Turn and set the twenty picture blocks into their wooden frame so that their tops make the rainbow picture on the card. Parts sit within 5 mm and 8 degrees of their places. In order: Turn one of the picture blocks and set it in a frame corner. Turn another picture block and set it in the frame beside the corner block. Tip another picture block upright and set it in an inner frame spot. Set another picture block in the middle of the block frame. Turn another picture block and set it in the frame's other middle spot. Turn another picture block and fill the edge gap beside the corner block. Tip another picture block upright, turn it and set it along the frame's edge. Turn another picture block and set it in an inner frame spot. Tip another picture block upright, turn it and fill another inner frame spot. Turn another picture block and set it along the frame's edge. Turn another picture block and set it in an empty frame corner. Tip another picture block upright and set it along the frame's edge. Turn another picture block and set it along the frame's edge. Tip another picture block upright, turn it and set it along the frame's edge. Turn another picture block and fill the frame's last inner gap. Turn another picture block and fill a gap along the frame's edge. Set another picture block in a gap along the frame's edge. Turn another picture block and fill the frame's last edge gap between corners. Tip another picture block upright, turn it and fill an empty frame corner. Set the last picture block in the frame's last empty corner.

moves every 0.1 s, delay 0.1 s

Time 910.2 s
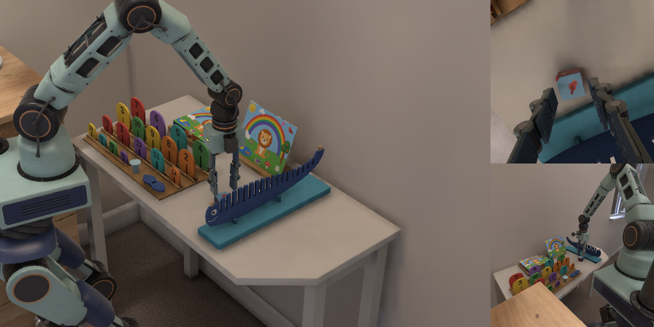C534 R487812690499600501590500544044e441673660

R498510498
R499512499499499500500
R500511500
R500507500
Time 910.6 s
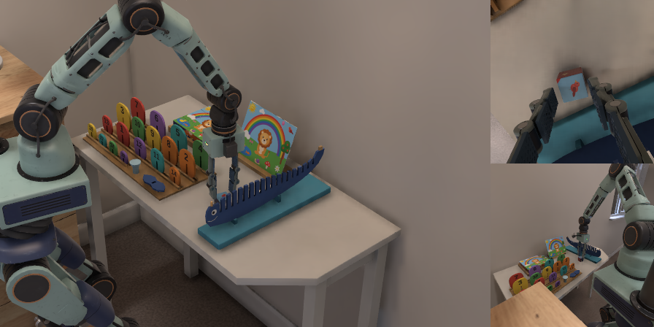C534 R487815689499600500589501545044e443675660

R500504499
hold
hold
R500500500500500500481
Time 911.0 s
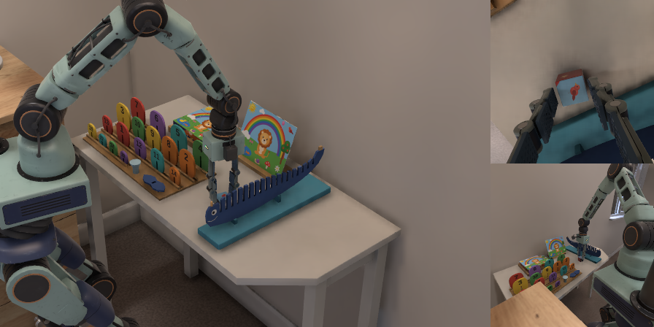C534 R487817689499600500589501545044e444676661

hold
hold
hold
hold
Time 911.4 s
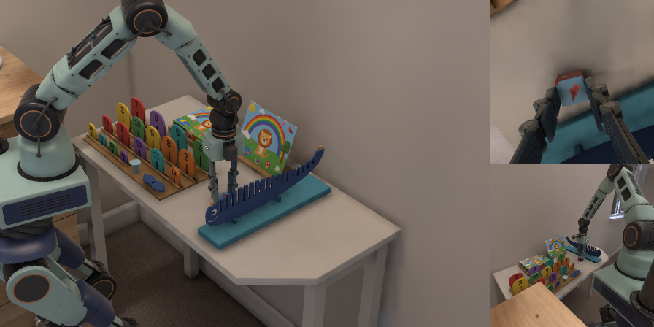C534 R487817689499600500589501545035e444676661

hold
R500490501
R499478502
R497460509500499500500
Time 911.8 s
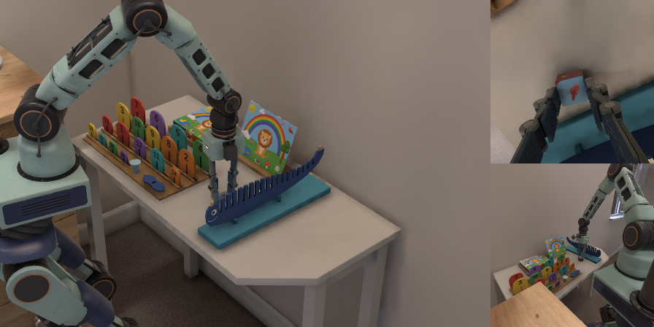C534 R487816689499600500589501545035e444675661

R494446519500498500500
R491440532500497500500
R490447541500496500500
R492465549500495501500
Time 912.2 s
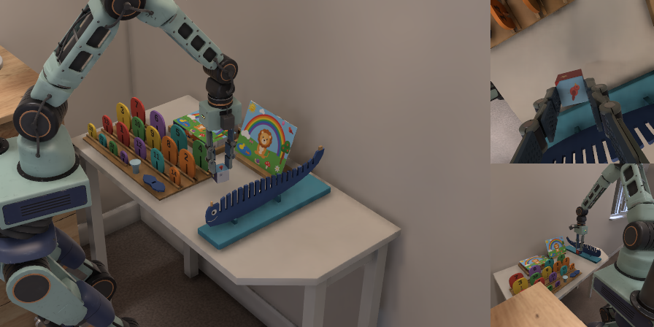C534 R485795697500600500588500547035e431665661

R495484553500495501500
R500496557500496500500
R504499560500496500500
R509501564501495500500
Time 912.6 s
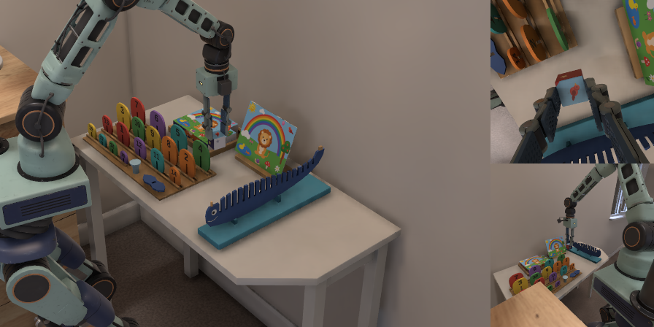C534 R483785719500600499585501553035e430665670

R514501568501495500500
R519501571501496499500
R523501573501496499500
R524506569501496499500
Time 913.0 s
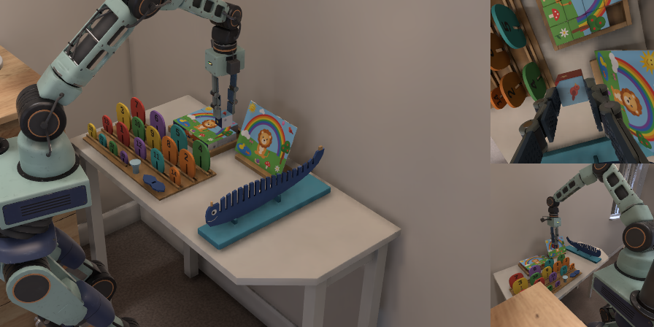C534 R488785749499600499581501559035e440678686

R522513562501496499500
R515531541
R509547521
R505543507
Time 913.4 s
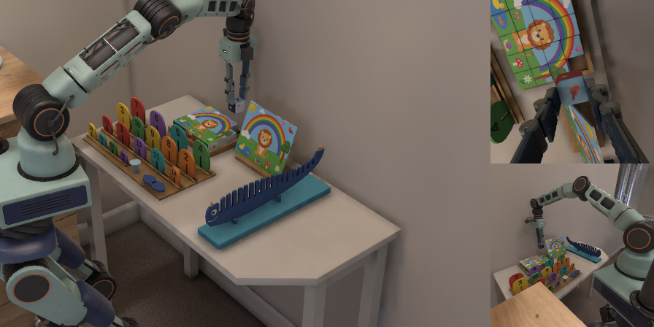C534 R496792774499600498578502563035e447700706

R503529501
R501513499
hold
hold
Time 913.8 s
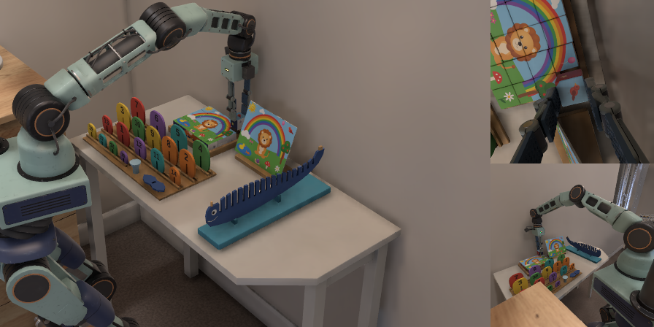C534 R498805776500600500578500563035e449707709

hold
R500504500500499500500
R500509500500498500500
R498512501
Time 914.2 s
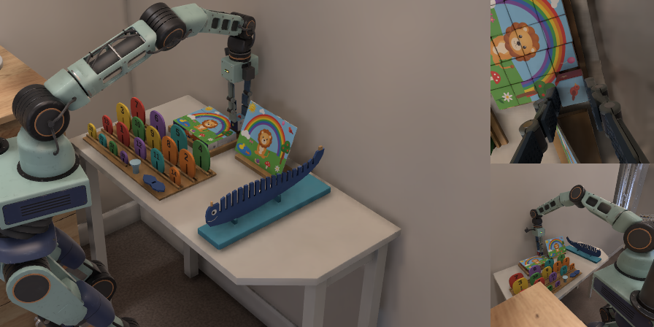C534 R498807776500600500577500564035e449707709

R495512501
R496512501
R499511500
R500510500
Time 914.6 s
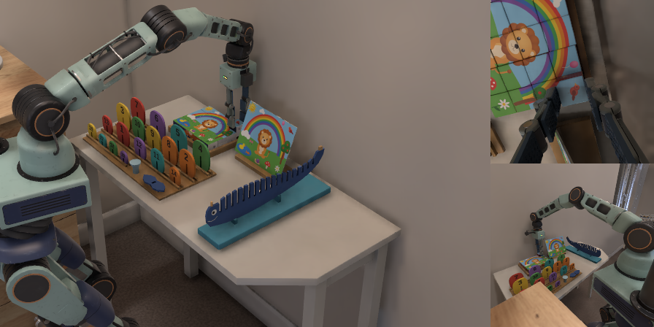C534 R497812776500600500577500564035e449709709

R500508500
R500505500
hold
hold
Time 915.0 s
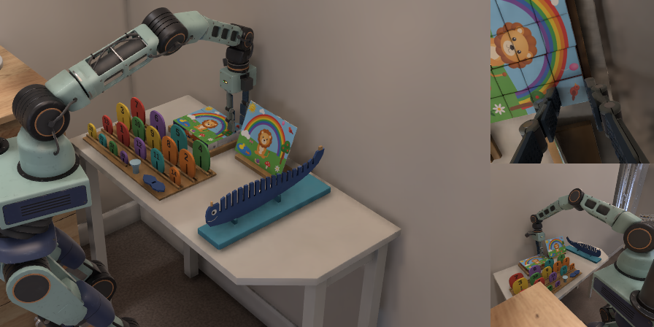C534 R497815776500600500577500564035e450711710

hold
R500499500500500500510
R500499500500500500509
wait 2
R498495499500502500518
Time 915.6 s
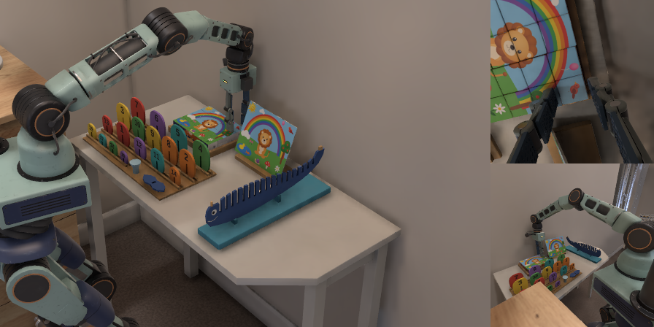C534 R497814776500600500577500564044e450711710

R494485499500505500500
R485468497500514500536
R473450494499527500500
R464445492499538500536
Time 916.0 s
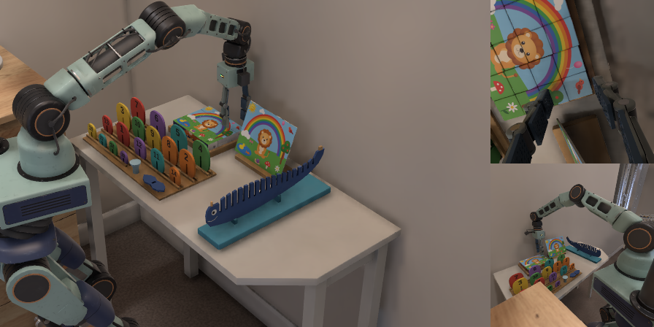C534 R494808775500600500583500556063e448704708

R460455493499543500500e471453489
R462473495499546501526
R466489499500547501500
R471498502500545500516
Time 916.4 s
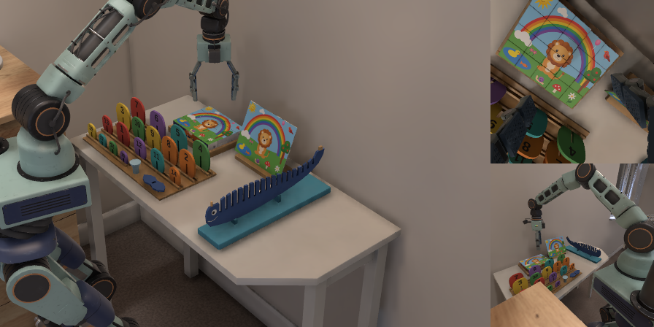C534 R478789772501600500600499497104e435684704

R476500504499542500500
R483500504499532501500
R490501503500519501500
R496500502500509500500
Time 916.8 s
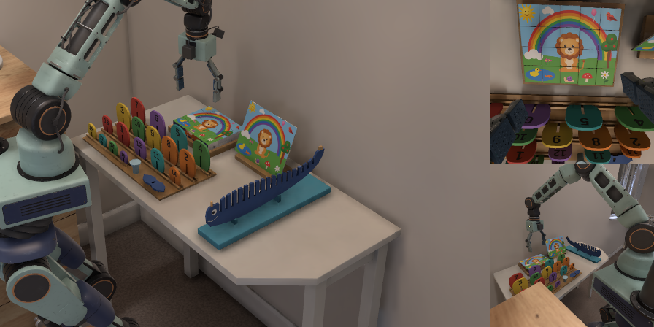C534 R467788774500600500581500441120e427678707

R498499501500503500500
hold
hold
hold
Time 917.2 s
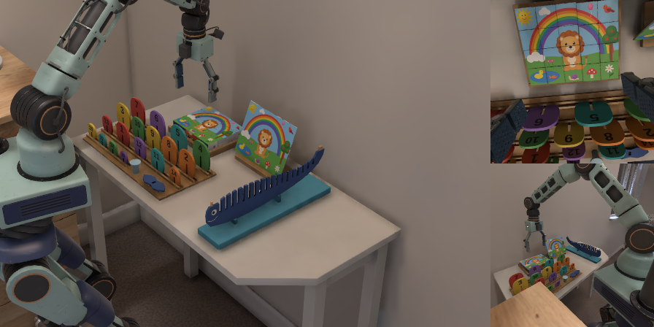C534 R466788774500600500576500435120e426678707

hold
hold
hold
hold
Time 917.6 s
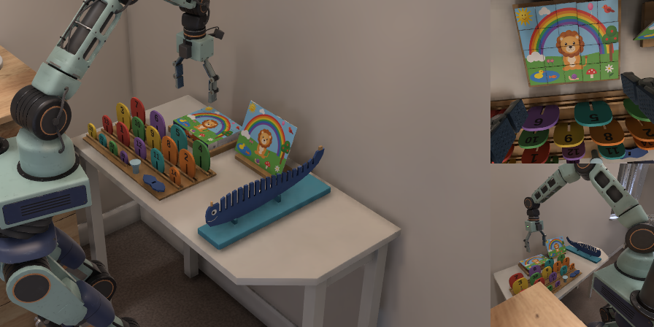C534 R466788774500600500576500435120e426678707

hold
hold
hold
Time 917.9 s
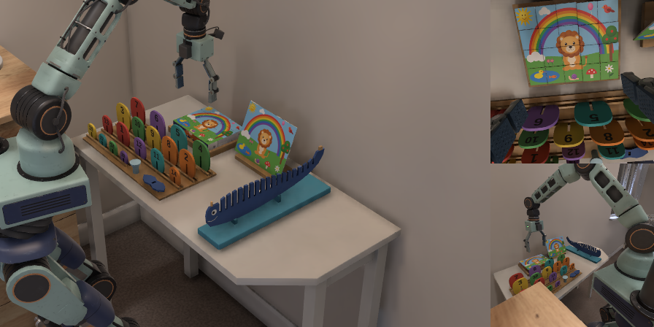C534 R466788774500600500576500435120e426678707

hold
hold
hold
hold
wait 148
done
